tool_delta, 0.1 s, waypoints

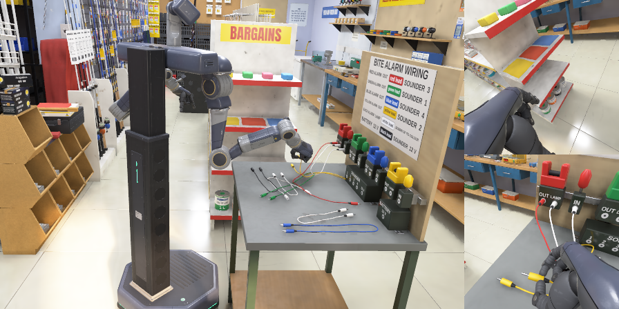R 341 593 1660, -8 87 49, 99 1 13, 1, tips 18 35 106, 19 56 108, 7 45 63, -10 43 57, -22 41 52. L -227 480 2108, 22 97 -14, -52 0 -85, 72, tips 15 12 123, 15 -106 124, 6 -44 74, -10 -40 66, -21 -39 59. Base. Camera 661, 2 33 94, 100 -5 0

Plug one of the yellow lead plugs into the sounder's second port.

R496507490495500509499t501508496i501491495m500500499r500500500l501499501 L499500500500500501500t500500500i500500500m500500500r500500500l499500500 B500500500
